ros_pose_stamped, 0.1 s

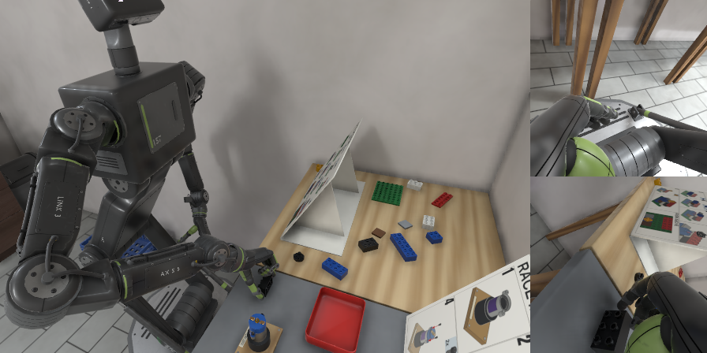R 417 -141 799, 46 -4 -89, 8 100 0, 40, tips 15 9 125, 15 84 126, 6 43 74, -10 40 66, -22 39 60. L -9 111 556, -35 -70 -63, -94 27 21, 96, tips 15 12 123, 21 -106 124, 4 -106 125, -12 -107 122, -28 -104 102. Base. Camera 621 -651 1464, -30 80 -53, 94 33 -4
right_pose: {position: {x: 0.4166, y: -0.1408, z: 0.7989}, orientation: {x: 0.041, y: 0.970, z: -0.011, w: 0.238}}
right_gripper: {position: 0.0398}
right_thumb: {thumb_x: 0.0152, thumb_y: 0.0090, thumb_z: 0.1246}
right_index: {index_x: 0.0152, index_y: 0.0841, index_z: 0.1256}
right_middle: {middle_x: 0.0065, middle_y: 0.0434, middle_z: 0.0744}
right_ring: {ring_x: -0.0099, ring_y: 0.0400, ring_z: 0.0661}
right_little: {little_x: -0.0217, little_y: 0.0388, little_z: 0.0595}
left_pose: {position: {x: -0.0090, y: 0.1113, z: 0.5562}, orientation: {x: 0.577, y: -0.693, z: 0.175, w: 0.395}}
left_gripper: {position: 0.0960}
left_thumb: {thumb_x: 0.0152, thumb_y: 0.0120, thumb_z: 0.1231}
left_index: {index_x: 0.0211, index_y: -0.1057, index_z: 0.1242}
left_middle: {middle_x: 0.0040, middle_y: -0.1063, middle_z: 0.1253}
left_ring: {ring_x: -0.0125, ring_y: -0.1068, ring_z: 0.1216}
left_little: {little_x: -0.0280, little_y: -0.1044, little_z: 0.1022}
base: {forward: 0.0000, left: 0.0000, turn_left: 0.000}

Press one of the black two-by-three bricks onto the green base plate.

right_pose: {position: {x: 0.4167, y: -0.1408, z: 0.7991}, orientation: {x: 0.041, y: 0.970, z: -0.011, w: 0.238}}
right_gripper: {position: 0.0339}
right_thumb: {thumb_x: 0.0152, thumb_y: 0.0130, thumb_z: 0.1246}
right_index: {index_x: 0.0152, index_y: 0.0801, index_z: 0.1256}
right_middle: {middle_x: 0.0065, middle_y: 0.0435, middle_z: 0.0737}
right_ring: {ring_x: -0.0099, ring_y: 0.0400, ring_z: 0.0659}
right_little: {little_x: -0.0214, little_y: 0.0389, little_z: 0.0590}
left_thumb: {thumb_x: 0.0150, thumb_y: 0.0119, thumb_z: 0.1231}
left_index: {index_x: 0.0211, index_y: -0.1056, index_z: 0.1242}
left_middle: {middle_x: 0.0039, middle_y: -0.1062, middle_z: 0.1253}
left_ring: {ring_x: -0.0126, ring_y: -0.1069, ring_z: 0.1215}
left_little: {little_x: -0.0281, little_y: -0.1044, little_z: 0.1022}
base: {forward: 0.0001, left: 0.0000, turn_left: 0.000}
